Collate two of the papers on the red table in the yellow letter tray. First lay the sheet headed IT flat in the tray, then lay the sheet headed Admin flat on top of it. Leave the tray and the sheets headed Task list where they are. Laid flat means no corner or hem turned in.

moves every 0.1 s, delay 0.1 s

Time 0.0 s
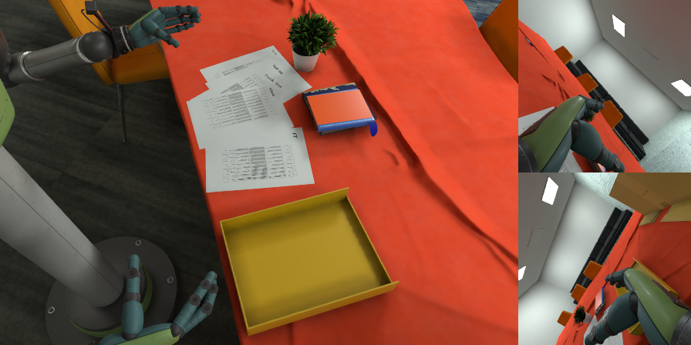C554 R468630298518491598597518484096t515488623i521606624m504606625r487607622l472604602e352652251 L453626449595498468469513406096t515512623i521394624m504394625r487393622l472396602e322661451

hold
Rm500498500
Ri498500500m500481499r500489501l500498501
Ri496500500m500456485r500458494l502476507
Ri495500500m502444462r502436467l506446496
Ri496500500m502457456r503447447l507438468
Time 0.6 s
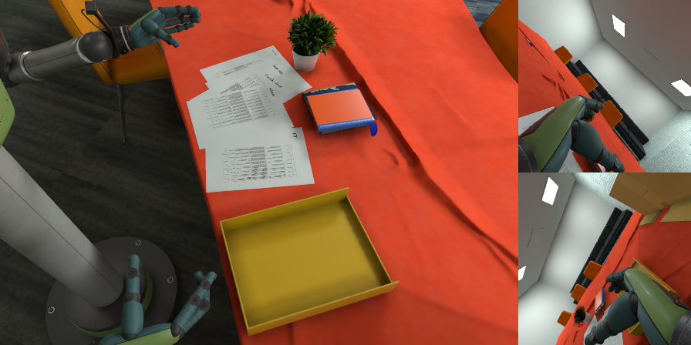C554 R468630298518491598597518484087t515488623i518605624m504575619r487580621l473591608e352652251 L453626449595498468469513406096t515512623i521394624m504394625r487393622l472396602e322661451

Rm502480467r502475452l504460454
Rl502486464
Rm500498493
Rm500500495r500500498l501500497
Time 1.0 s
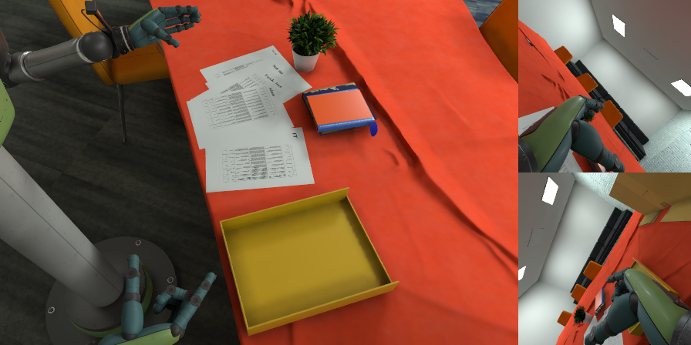C554 R468630298518491598597518484072t515488623i515605624m506543578r490540568l478538565e352652251 L453626449595498468469513406096t515512623i521394624m504394625r487393622l472396602e322661451

R499502505498500499500r500500499l501500498
R498506513494500497500l501500498
R496510522490501496500
R495512529487501494500l500500498
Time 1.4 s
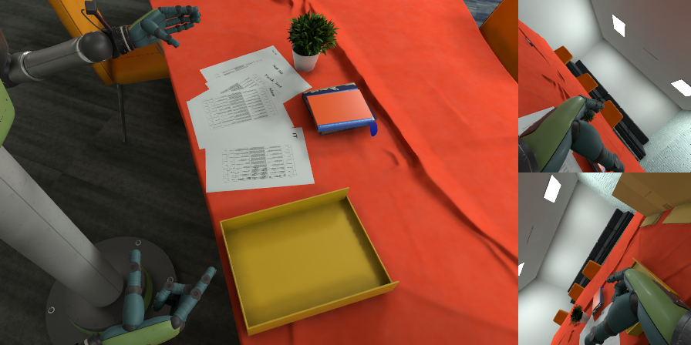C554 R468632302518496598597514482072t515488623i515605624m506544574r490540567l479538562e352652251 L453626449595498468469513406096t515512623i521394624m504394625r487393622l472396602e322661451

R494514534485501493500
R494516536484501493500
R493516536483501493500l500501499
R493516536483501493500e502507508
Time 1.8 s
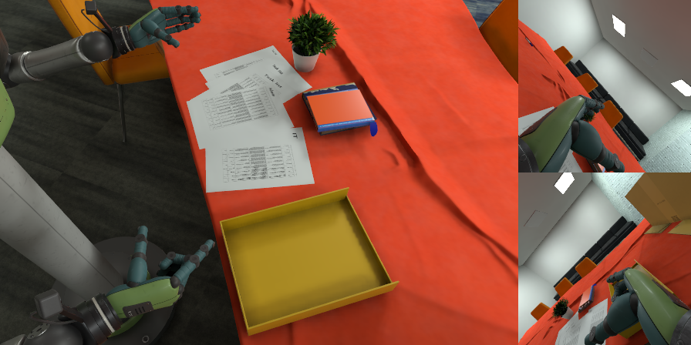C554 R465639317521517596598499479072t515488623i515605624m506544574r490540566l479538561e351651250 L453626449595498468469513406096t515512623i521394624m504394625r487393622l472396602e322661451

R493516536483501493500e501517521
R493517537483501493500
R493517537483501493500
R493516537483501492500
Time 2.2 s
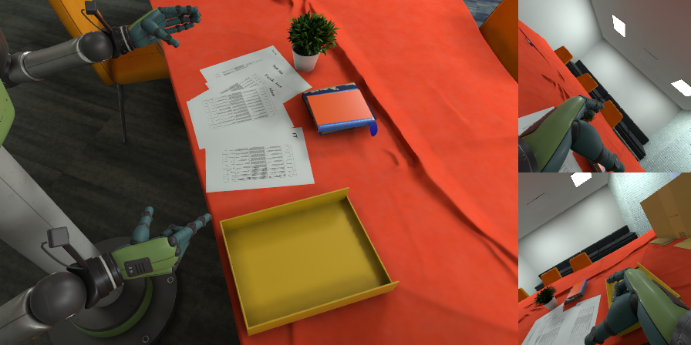C554 R462647333525538589597483481072t515488623i515605624m506544574r490540566l478539560e351657258 L453626449595498468469513406096t515512623i521394624m504394625r487393622l472396602e322661451

R494516536483501492500
R494517536483502493500
R493517537483502493500
R492517537483501493500
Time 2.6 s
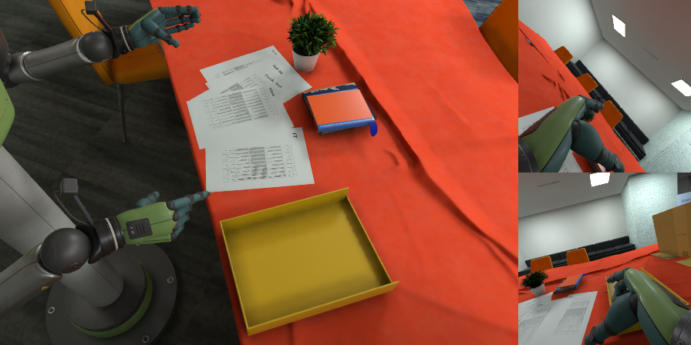C554 R459654349532555577593467485072t515488623i515605624m506544574r490540566l478539560e350667275 L453626449595498468469513406096t515512623i521394624m504394625r487393622l472396602e322661451

R493518537483501493500
R494518537484501493500e493507535
R493517537484501493500e498504526
R493517537483501492500e501503521
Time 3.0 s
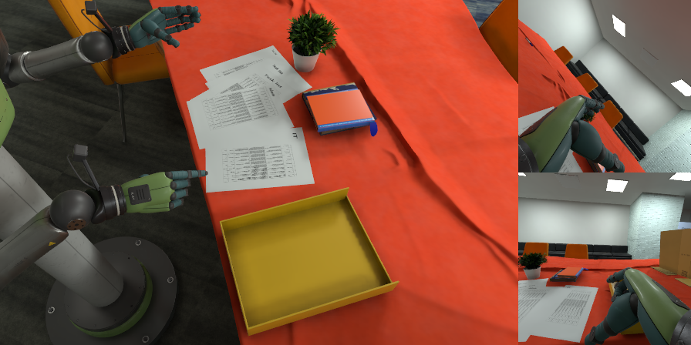C554 R456662365540568561589454493072t515488623i515605624m506544574r490540566l478539560e347671293 L453626449595498468469513406096t515512623i521394624m504394625r487393622l472396602e322661451

R493517537483501492500e503503521
R493518537483501493500e504502521
R493518538483501493500e507502521
R493518538483501493500e511501519
